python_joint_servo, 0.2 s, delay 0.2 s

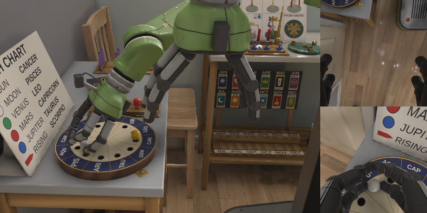R joints -30 22 27 23 155 41 -78, 662 90 63, 60 18 -78, 28 -96 0, 0, tips 18 -6 146, 18 7 146, -18 17 146, -18 -17 146. L joints 20 -24 78 62 122 151 98, 453 312 254, 5 -6 -100, -100 2 -6, 126, tips 18 74 147, 18 -74 147, -18 -74 147, -18 74 147. Torso joints 821. Camera 563 709 474, -12 -87 -47, -99 13 0
right.servo_j([-0.516, 0.381, 0.471, 0.408, 2.703, 0.708, -1.366])
right.gripper.move(0.000)
right.move_thumb(0.018, -0.006, 0.146)
right.move_index(0.018, 0.007, 0.146)
right.move_middle(-0.018, 0.017, 0.146)
right.move_ring(-0.018, -0.017, 0.146)
left.servo_j([0.349, -0.420, 1.366, 1.079, 2.128, 2.642, 1.710])
left.gripper.move(0.126)
left.move_thumb(0.018, 0.074, 0.147)
left.move_index(0.018, -0.074, 0.147)
left.move_middle(-0.018, -0.074, 0.147)
left.move_ring(-0.018, 0.074, 0.147)
torso.move(0.821)

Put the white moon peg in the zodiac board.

right.servo_j([-0.515, 0.411, 0.427, 0.394, 2.701, 0.673, -1.344])
right.gripper.move(0.004)
right.move_thumb(0.018, -0.013, 0.146)
right.move_index(0.018, 0.012, 0.146)
right.move_middle(-0.018, 0.017, 0.145)
right.move_ring(-0.018, -0.017, 0.145)
